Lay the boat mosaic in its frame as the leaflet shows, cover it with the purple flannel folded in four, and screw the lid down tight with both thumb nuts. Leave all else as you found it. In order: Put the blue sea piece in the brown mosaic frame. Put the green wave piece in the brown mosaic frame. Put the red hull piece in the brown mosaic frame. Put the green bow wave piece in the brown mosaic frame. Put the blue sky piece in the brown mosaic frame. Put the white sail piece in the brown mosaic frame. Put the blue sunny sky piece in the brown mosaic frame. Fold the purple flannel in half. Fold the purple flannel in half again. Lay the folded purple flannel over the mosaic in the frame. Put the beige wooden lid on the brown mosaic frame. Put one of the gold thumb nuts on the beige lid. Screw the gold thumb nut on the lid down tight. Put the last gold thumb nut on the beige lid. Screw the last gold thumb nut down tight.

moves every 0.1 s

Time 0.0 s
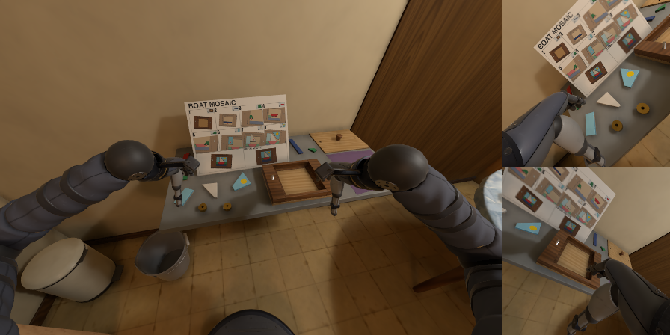C542 R553593326500600500499500600096t515488623i521606624m504606625r487607622l472604602e618588278 L449597335500600500501500400096t515512623i521394624m504394625r488393622l472396602e379577280

hold
B505500498
B517500495
B532500490
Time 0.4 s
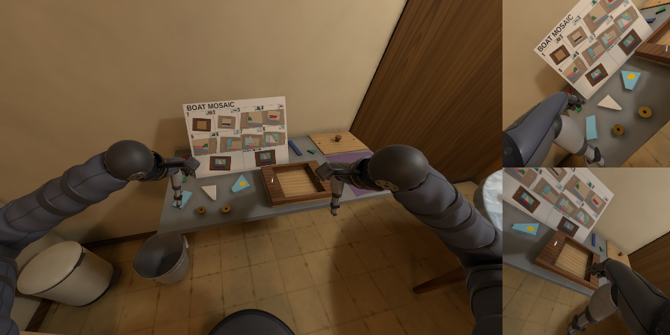C542 R553593326500600501499499600096t515488623i521606624m504606625r487607622l472604602e618588280 L449597335500600501501501400096t515512623i521394624m504394625r488393622l472396602e379577282

B544499485
B552499482
B554499483
B551499485
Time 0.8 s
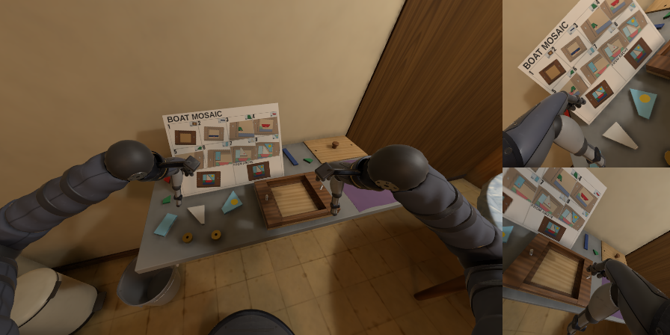C543 R553593325500600500500500600096t515488623i521606624m504606625r487607622l472604602e617588276 L449597335500600500501500400096t515512623i521394624m504394625r488393622l472396602e378577276

B543499486
B530500491
B514500497
hold
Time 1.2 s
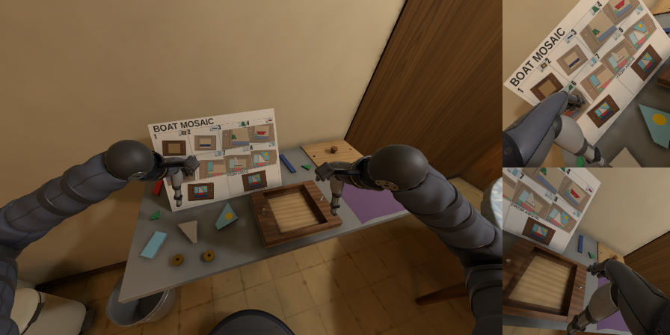C543 R553594325500600499499501600096t515488623i521606624m504606625r487607622l472604602e617588277 L449598335500600499501499400096t515512623i521394624m504394625r488393622l472396602e379577279

hold
hold
hold
hold
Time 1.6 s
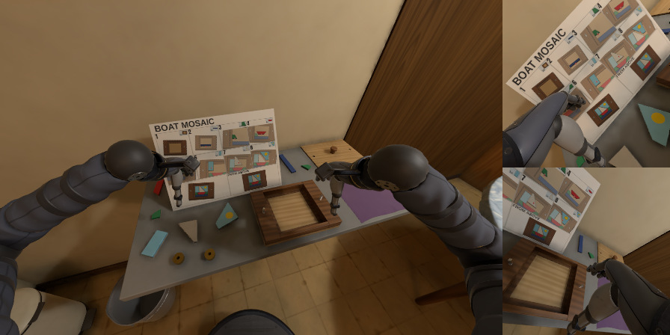C542 R553593326500600500499500600096t515488623i521606624m504606625r487607622l472604602e618588278 L449597335500600500501500400096t515512623i521394624m504394625r488393622l472396602e379577280

Ri499500500m500496500
Ri497500500m500476497r500484501l500495502
Ri496500500m501449480r500456492l502471507
Ri495500500m502445456r502438465l506442491
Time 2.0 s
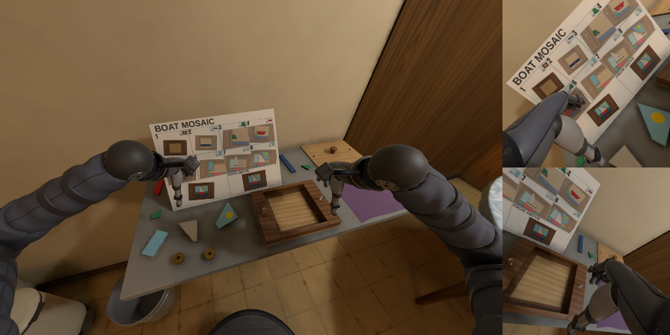C542 R553593326500600500500500600089t515488623i518606624m504579621r487587622l472595606e618588278 L449597335500600500501500400096t515512623i521394624m504394625r488393622l472396602e379577280

Rm502466457r503452448l507442463
Rm501488473r502478458l505467455
Rr501497480l501493467
Rm500499495r500500495l500500489
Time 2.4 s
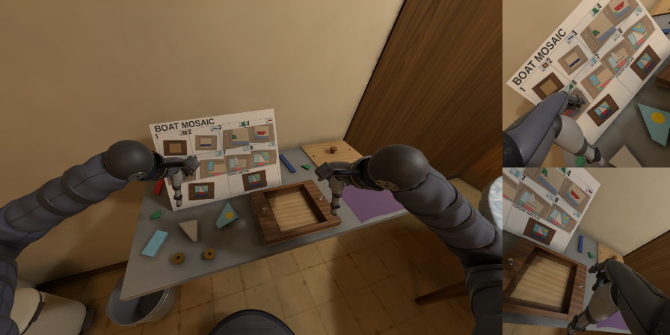C542 R553593326500600500500500600072t515488623i515605624m506544578r490540570l478539563e618588278 L449597335500600500501500400096t515512623i521394624m504394625r488393622l472396602e379577280

Rr500500498l501500498
Rt500502501i500494502r500501496l500500498
R499501506501495500500t500511502i500484502e505496496
R497504515503488501500t500512501i500484501e509495491
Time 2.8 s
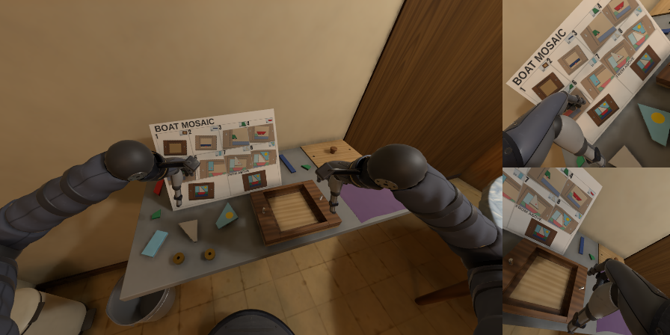C542 R553594328500600501494499600061t515493624i515594626m506544575r490540566l478539560e618588278 L449597335500600500501500400096t515512623i521394624m504394625r488393622l472396602e379577280

R495508528505478501500t500513501i500489500
R493511540507468501500t500508500i500491499
R493513549509461500500i500489500
R492514553511459500500t500503498i500495500
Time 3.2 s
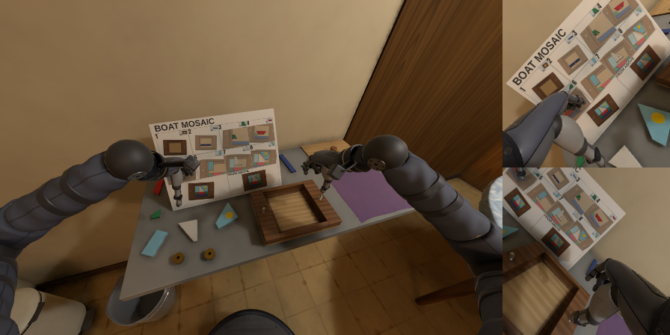C542 R550599346497599510447490584043t515504625i515580625m506544575r490541566l478539560e620588275 L449597335500600500501500400096t515512623i521394624m504394625r488393622l472396602e379577280

R491514553512459499500t500508499i500495500
R491513552513460497500t500511500
R492514552513460495500t500501500i500497500l501500499
R492516552513461494500t500509500i501488499m500500498r500500499l501500498
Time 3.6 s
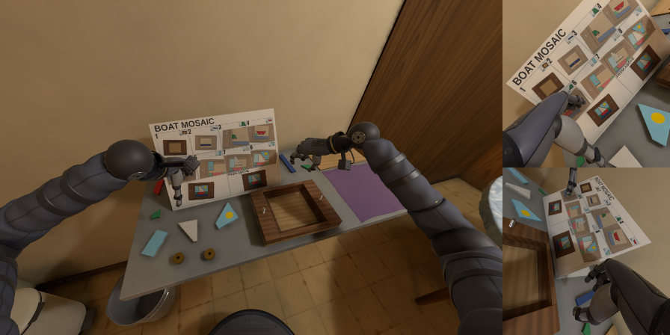C542 R546605370492597524408484535034t515511624i515577625m506544575r490541566l479539560e610590286 L449597335500600500501500400096t515512623i521394624m504394625r488393622l472396602e379577280

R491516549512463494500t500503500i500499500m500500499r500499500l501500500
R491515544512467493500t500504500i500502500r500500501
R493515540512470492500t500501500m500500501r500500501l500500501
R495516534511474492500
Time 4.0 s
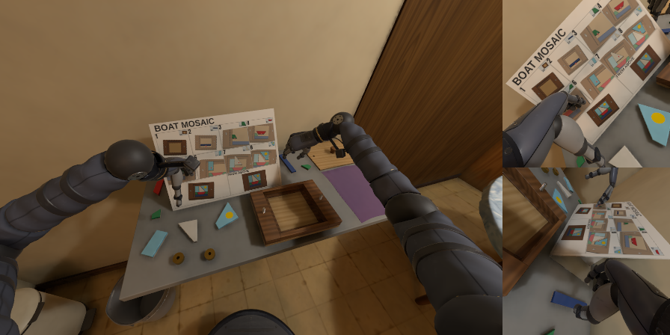C542 R542611387488593534401490490029t515516624i515576625m506544574r490540566l479539560e592584303 L449597335500600500501500400096t515512623i521394624m504394625r488393622l472396602e379577280

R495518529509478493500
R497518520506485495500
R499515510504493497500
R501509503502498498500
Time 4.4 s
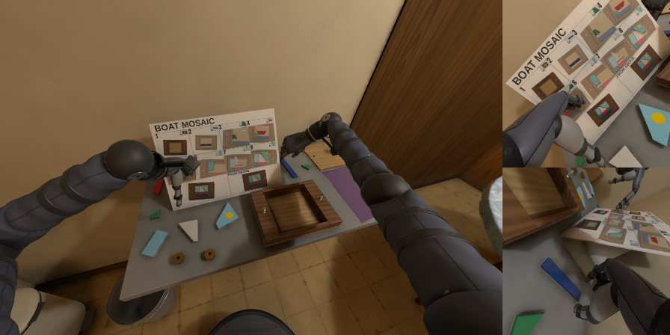C542 R541618396485591540406500466029t515516624i515577625m506544574r490540566l479539560e577576312 L449597335500600500501500400096t515512623i521394624m504394625r488393622l472396602e379577280

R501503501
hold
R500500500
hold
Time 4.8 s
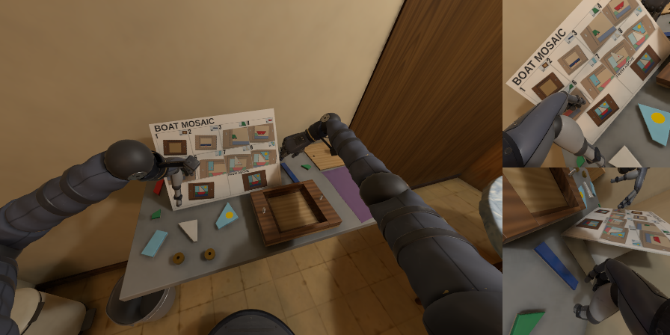C542 R541619397486591540406500466029t515516624i515577625m506544574r490540566l479539560e577576312 L449597335500600500501500400096t515512623i521394624m504394625r488393622l472396602e379577280

hold
R501496500
R500490500
R500481498
R500475495499500499500
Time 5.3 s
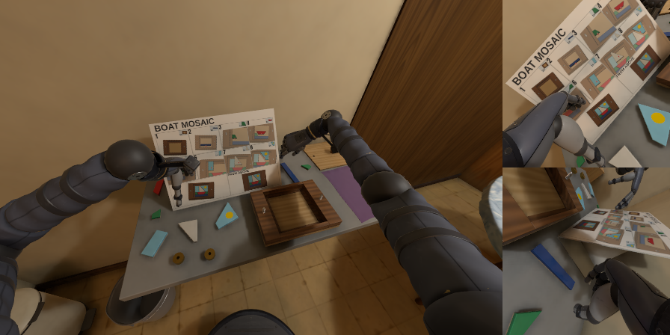C542 R541614396486591540406500466029t515516624i515577625m506544574r490540566l479539560e578575312 L449597335500600500501500400096t515512623i521394624m504394625r488393622l472396602e379577280

R501481486495499498500
R502495475491499497500
R503510470490499497500
R503520472490499497500
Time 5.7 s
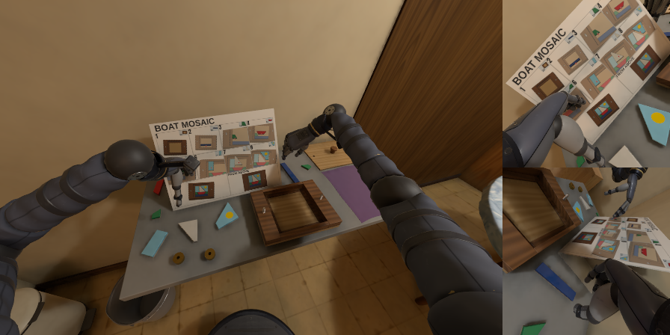C542 R542611387490595530406501465029t515516624i515577625m506544574r490540566l479539560e583578309 L449597335500600500501500400096t515512623i521394624m504394625r488393622l472396602e379577280

R502522480492500498500
R501516490496500499500
R500509496
hold
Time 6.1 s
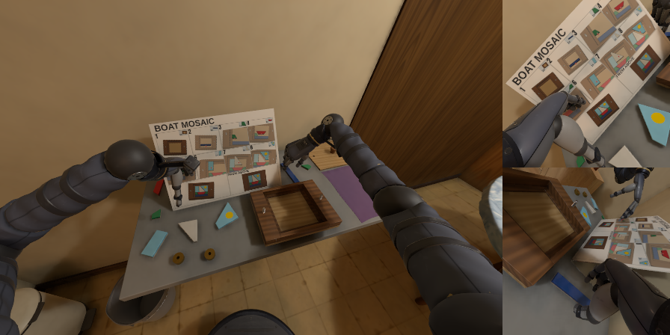C542 R542619381492597523406500465029t515516624i515577625m506544574r490540566l479539560e585582307 L449597335500600500501500400096t515512623i521394624m504394625r488393622l472396602e379577280

hold
R500500500
R499503500
R499507501
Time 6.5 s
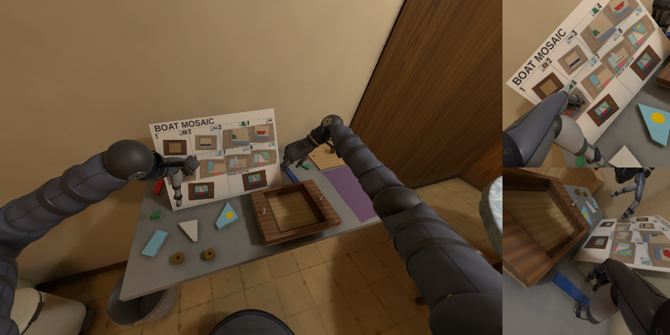C542 R542620381491597523406500465029t515516624i515577625m506544574r490540566l479539560e585582307 L449597335500600500501500400096t515512623i521394624m504394625r488393622l472396602e379577280

R499511501
R500513501
R500512500
R500508500
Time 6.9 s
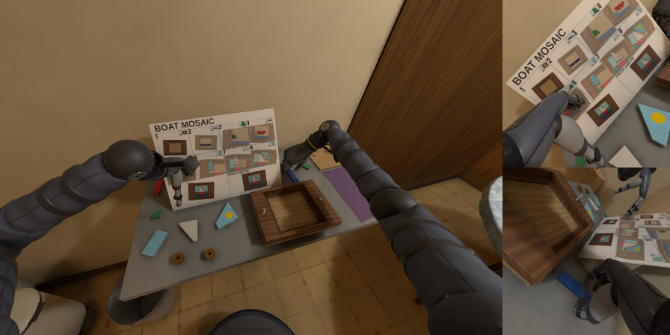C542 R542625381491597523406500465029t515516624i515577625m506544574r490540566l479539560e584584307 L449597335500600500501500400096t515512623i521394624m504394625r488393622l472396602e379577280

R500505500
R500503500
hold
hold
R500500500t500506500i500496500
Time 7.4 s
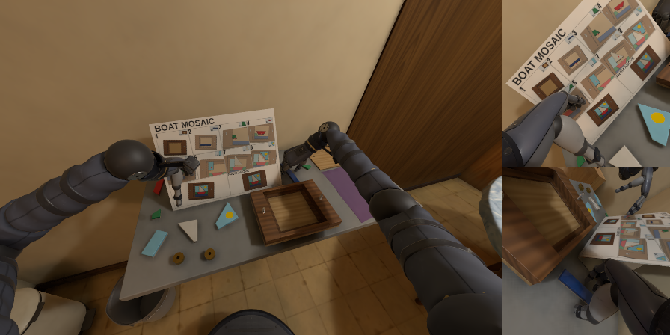C542 R542626381492597523406500465029t515516624i515577625m506544574r490540566l479539560e584585307 L449597335500600500501500400096t515512623i521394624m504394625r488393622l472396602e379577280

R500499500
Ri500495500
Rt500505500i500496500
Rt500504500i500496500
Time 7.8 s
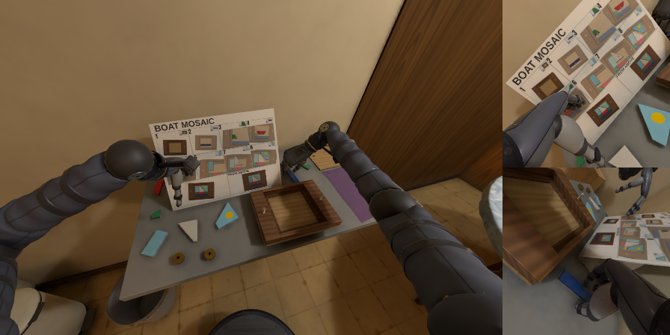C542 R542626381492597523406500465020t515522624i516572625m506544574r490540566l479539560e584585307 L449597335500600500501500400096t515512623i521394624m504394625r488393622l472396602e379577280

Rt500504500i500496500
Rt500504500i500496500
Rt500504500i500496500
Rt499505500i499496500
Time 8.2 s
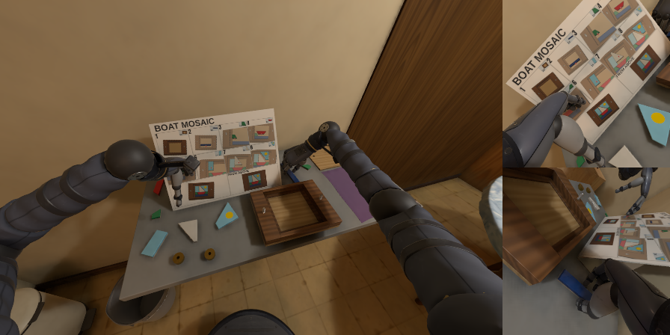C542 R542626381491597523406500465012t515528625i516567625m506544574r490540566l479539560e584585307 L449597335500600500501500400096t515512623i521394624m504394625r488393622l472396602e379577280

Rt500505500i500496500
Rt500505500i500495500
Rt500501500i500499500
Rt500505498i500495498m500500499r500500499l500500499
Rt501509497i501491497m500500497r500500497l500500498
Rt501512496i501489496l501500497
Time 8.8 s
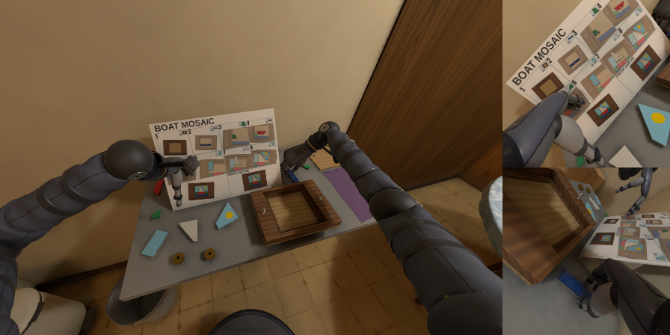C542 R542626381491597523406500465008t515531624i515564625m506544572r490540564l479539559e584584307 L449597335500600500501500400096t515512623i521394624m504394625r488393622l472396602e379577280

Ri502490497m500500497r500500497
R500498500m500500497r500500497l501501497
R500492500m500500497r500500497e503494501
R500483500m500500497r500500497l500500498
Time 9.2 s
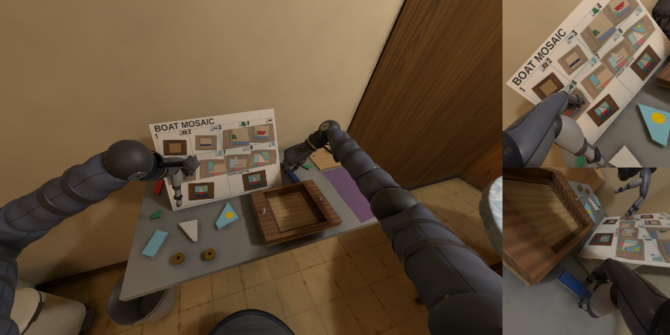C542 R542624381492597523406500465008t515531624i516564625m506544569r490540561l479540555e584584307 L449597335500600500501500400096t515512623i521394624m504394625r488393622l472396602e379577280

R501471498m500500497r500500497l500500498
R500463494499498500500
R501465483498491499500m500500497r500501497l500501498
R501474469496484498500
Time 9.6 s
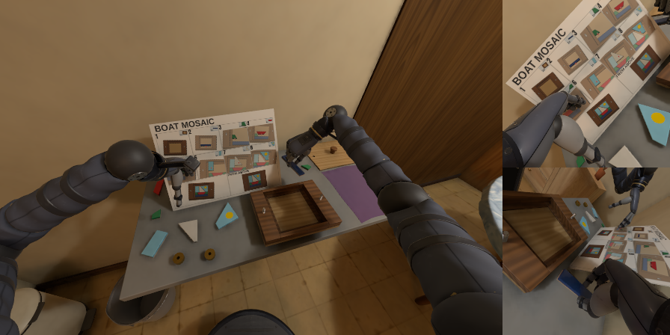C542 R542610376491597520410500456008t515531624i516564625m506544565r490541558l479540553e587579307 L449597335500600500501500400096t515512623i521394624m504394625r488393622l472396602e379577280

R502485455494477498500m500500497l500501498
R503493446493472498500e519498491
R503497442492470499500m500501498r499501499l500501499e526489490
R502498441492468500500e525483491
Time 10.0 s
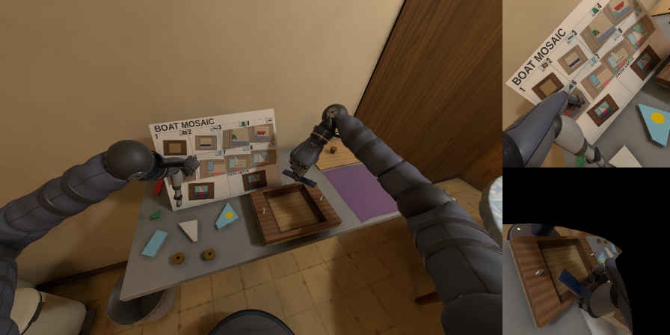C542 R543606352488599506436497424008t515531624i516564625m506545563r490541556l478541551e595577304 L449597335500600500501500400096t515512623i521394624m504394625r488393622l472396602e379577280

R500499445492466502500e517480496
R497499451491464503500i501489497r500502499e508478501
R495500458491461505500e498478507
R493501464491460508500e492476510
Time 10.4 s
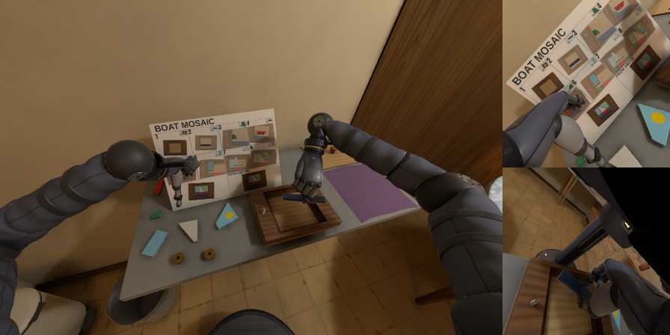C542 R542606331484598487487485402008t515531624i516564625m506545562r490543556l478541551e600568304 L449597335500600500501500400096t515512623i521394624m504394625r488393622l472396602e379577280

R492506470492465508500e489480510
R493512476494472508500e489484509
R496521485496482506500e492490506
R498526493497491503500e492495505
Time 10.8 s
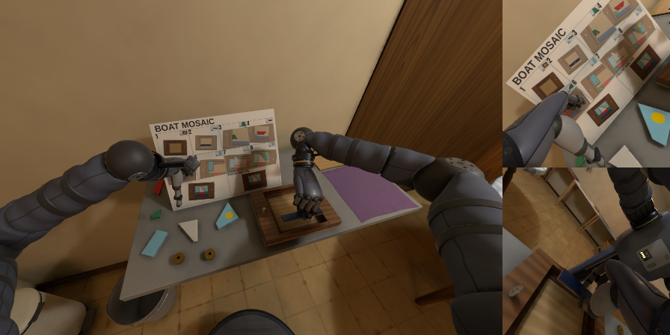C542 R539613321482595474524478405008t515531624i516564625m506545562r490543556l478541551e596561307 L449597335500600500501500400096t515512623i521394624m504394625r488393622l472396602e379577280

R500523498e496499502
R500516500
R500508500
hold
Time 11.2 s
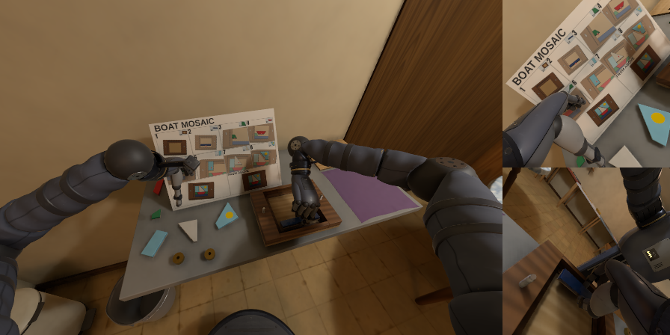C542 R539619321482594472525477406008t515531624i516564625m506545562r490543556l478541551e594562308 L449597335500600500501500400096t515512623i521394624m504394625r488393622l472396602e379577280

hold
hold
R500501501
R500502502500499500500
R499504501
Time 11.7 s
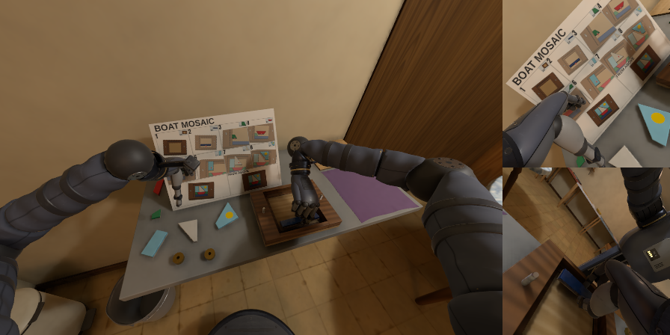C542 R539619322482594472526477406008t515531624i516564625m506545562r490543556l478541551e594562308 L449597335500600500501500400096t515512623i521394624m504394625r488393622l472396602e379577280

R499506501
R500505501
R500503500
R500502500
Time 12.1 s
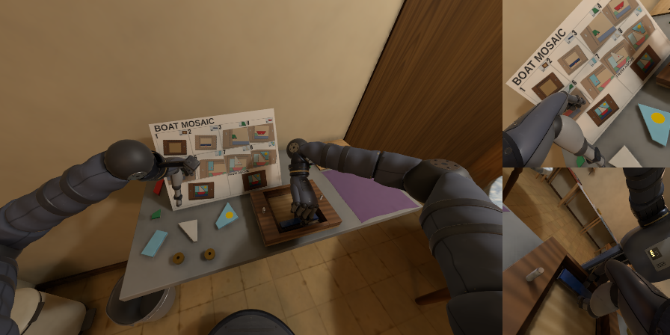C542 R539621322482594472526477406008t515531624i516564625m506545562r490543556l478541551e593563308 L449597335500600500501500400096t515512623i521394624m504394625r488393622l472396602e379577280

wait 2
Rt501508498i501492498
Rt500503499i500497499
Rt500499500i500501500
Rt500498500i500502500
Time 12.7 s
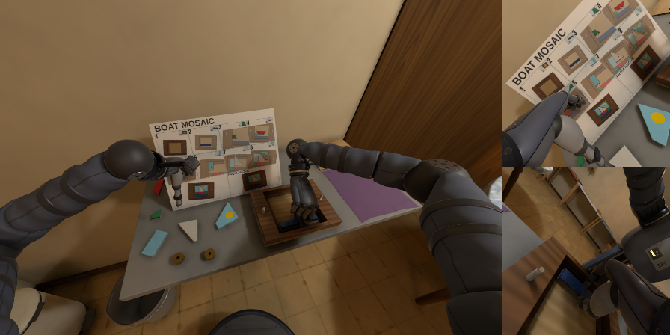C542 R539622322482594472526477406009t515531624i515565625m506545562r490543556l478541551e593563308 L449597335500600500501500400096t515512623i521394624m504394625r488393622l472396602e379577280

Rt500497500i500502500
hold
Ri501500500
Ri500499500
hold
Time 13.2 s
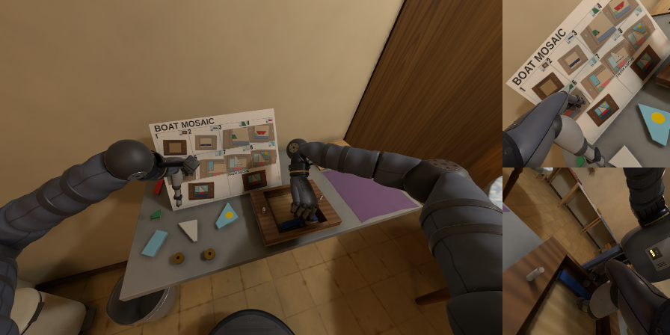C542 R539621322482594472526477406012t515529624i516567625m506545562r490543556l478541551e593563308 L449597335500600500501500400096t515512623i521394624m504394625r488393622l472396602e379577280

R500498500t501498500
R500494499
R500487499t500498500i500501500m500499503r500498502l500499502
R500482500m500498507r500499504l501497503
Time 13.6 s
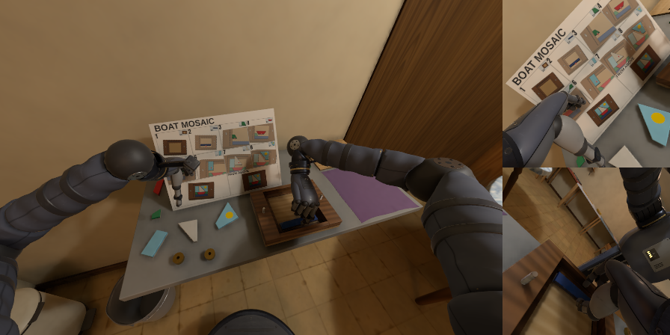C542 R539618322482594472526477406014t515527624i515567625m506544564r490542557l478541552e594562308 L449597335500600500501500400096t515512623i521394624m504394625r488393622l472396602e379577280

R500483500m500498508r500498507l501498505
R500487500t500499500i500501500m500500503l500499503
R500493500m500500502r500500504l500500502e501492500
R500497500m500500502r500500502l500500502e499495501
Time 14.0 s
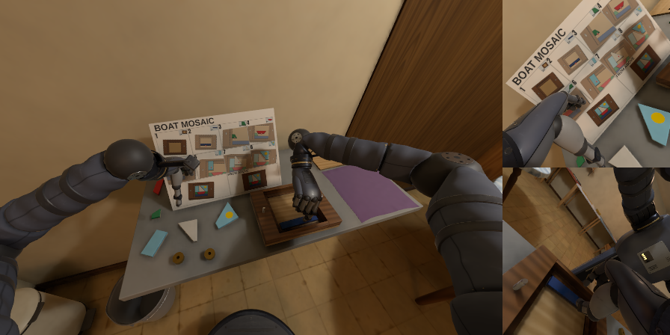C542 R539613322482594472526477406015t515526624i515568625m506543569r490541563l478539556e594558308 L449597335500600500501500400096t515512623i521394624m504394625r488393622l472396602e379577280

Rm500500502r500500502l501499502
Rm500500502r500500502l501500502
Rm500500502r500500502l501500502
Rm500500502r500499501
Rm500500502r500499501 Lm500501500
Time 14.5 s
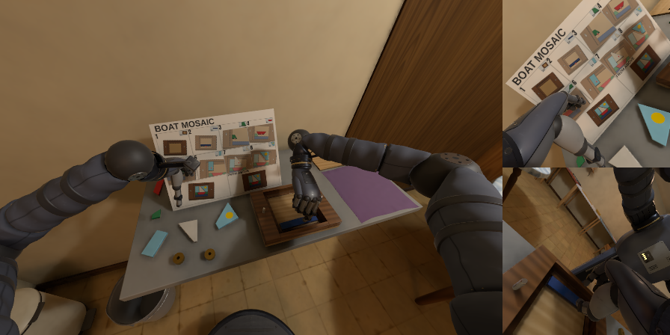C542 R539613322482594472526477406015t515526624i515568625m506543573r490541566l479539559e594559308 L449597335500600500501500400096t515512623i521394624m504394625r488393622l472396602e379577280

Rm500501502 Li498500500m500515500r500508501l500502501
Li496500500m500547485r500538496l502520507
Li495500500m501555465r502563471l505552498
Lm502542453r502554450l507562471
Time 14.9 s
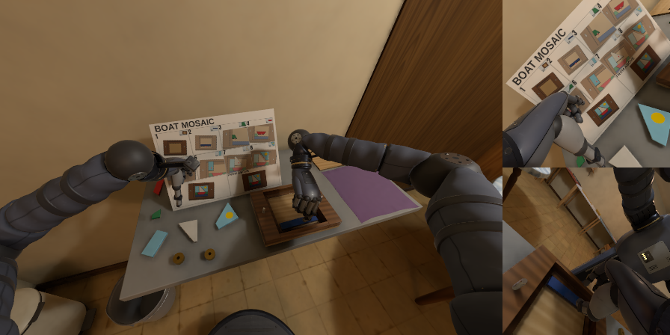C542 R539613322482594472526477406015t515526624i515568625m507543574r490540566l479539559e594559308 L449597335500600500501500400076t515512623i517395624m505447601r488447606l475434607e379577280

Li498500500m502518464r502527451l505541452
Lr501505473
Ll500500485
Lr500499497l501500498
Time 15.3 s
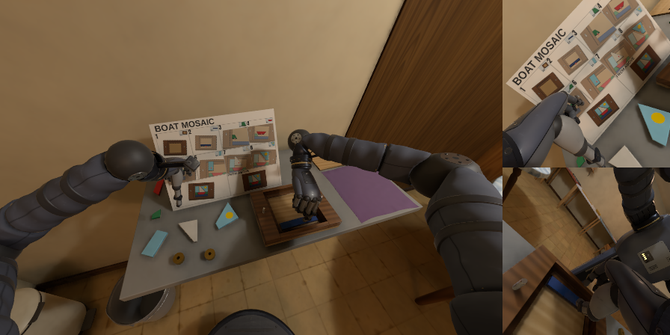C542 R539613322482594472526477406015t515526624i515568625m507543574r490540566l479539559e594559308 L449597335500600500501500400072t515512623i515395624m506457575r490460568l478461563e379577280

R501496500500502499500 L499500500t500492501i500508501l501500497
R501489500500505498500 L498500499500499500500t500488501i500511501
R503482500499512496500 L496502498501498499500t500487501i500513501
R507478500497521494500 L493503498501497498500t500487500i500513500
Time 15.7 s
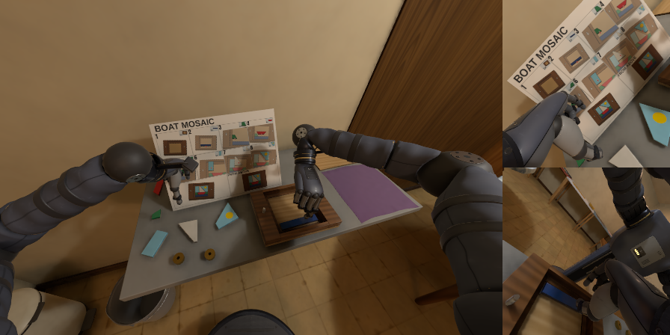C542 R539609322483595473516476404015t515526624i515568625m507544574r490540566l479539559e596557307 L448598335501600501502501400055t515501624i516406625m506457575r490460566l479461560e378577279

R512478499496529491500e524487486 L490504498501495498500t500487500i500514500
R518484499496536489500e532488478 L487505498501494498500t500487500i500512500
R522489500497540488500e537492472 L485506497501493497500t500494500i500505500m500500499
R523492499497542488500e537492468 L482507496502491496500t501486499i501513499m500500497r500500498l500499498
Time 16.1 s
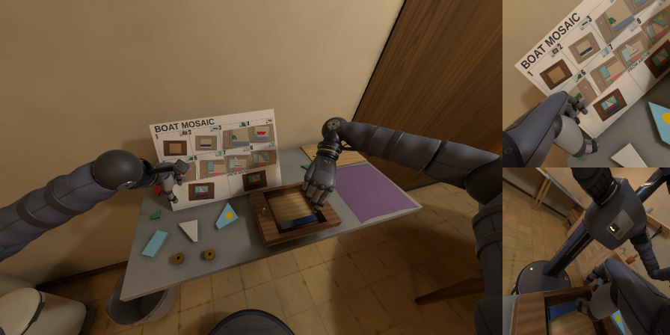C542 R548601322485596478455473415015t515526624i515568625m507544574r490540566l479539559e609553298 L441601334505600503513502401033t515487624i516421625m506457574r490460566l479461560e374577272

R523491499498542488500e537492463 L480508495502490496500t500501500i500501500m500499500r501500500l500499500
R523491499498542489500e536492458 L478509495501490496500t500491499i500511499m500500499r500500499l500500499
R523491499498542490500e533491455 L478509496501490495500t499503500i499495500m500500502r500500501l500501501
R523492499499542490500 L479511496502490495500i499496500m500500501
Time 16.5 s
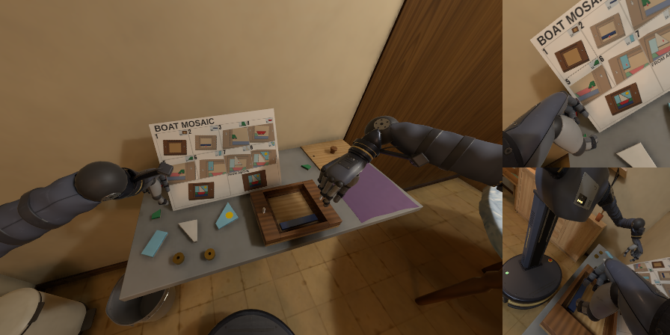C542 R558597322489598483409483461015t515526624i515568625m507544574r490540566l479539559e625548280 L432604332512599506529503404025t515481624i515426625m506457574r490460565l479461559e368573261

R523492499499542491500 L479512496501490495500
R523491499499543492500 L480512495501491496500
R523491499500543492500 L481513496501491496500
R523491499501543492500 L483514497501492496500
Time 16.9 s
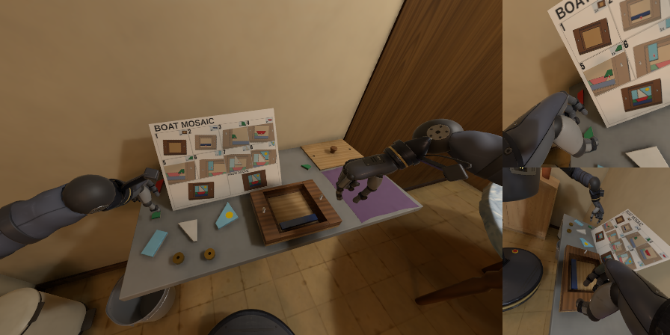C542 R569593322493599489403496526015t515526624i515568625m507544574r490540566l479539559e635549259 L423610330517598510542502409030t515484624i515422625m506456574r490460566l478461559e364568251

R523492500501543493500 L485514497500493497500
R522492500501543494500 L488514497500495497500
R522492499501543495500 L491513498500496498500
R522491499502543495500 L493511499500497499500
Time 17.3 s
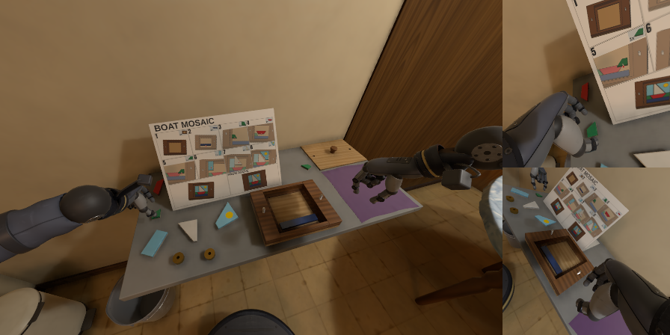C542 R579590322496600495439502579015t515526624i515568625m507544574r490540566l479539559e638553242 L419616329520597511549500413030t515484624i515422625m506456574r490460566l478461559e362565246

R522492500502543495500 L495509499500498499500
R521493500502541496500 L497507500500499499500
R518494500502534497500 L499505500
R513496500502524498500 L500504500
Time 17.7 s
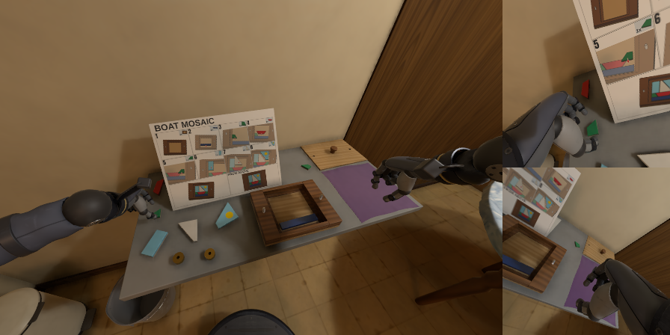C542 R587587322499600499486500599015t515526624i515568625m507544574r490540566l479539559e639554235 L418618329521597512550500413030t515484624i515422625m506456574r490460566l478461559e362564245

R507498500501514499500
R503499500500506499500 L500501500
hold
hold
hold
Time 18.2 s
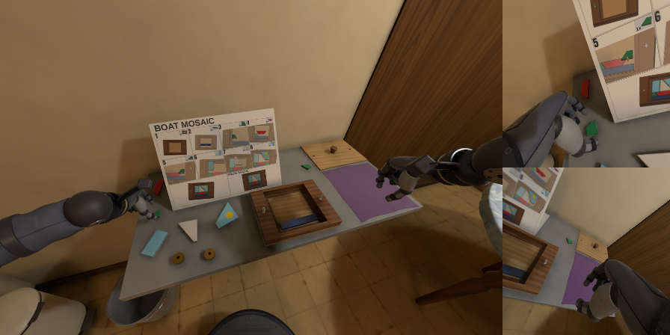C542 R589586322500600500499500600015t515526624i515568625m507544574r490540566l479539559e639554235 L418619329521597512550500413030t515484624i515422625m506456574r490460566l478461559e362564245

L500504499500499500500t500495500i500505500
L500510498500498500500
L500514499t500495500
L500514500t500496500i500504500
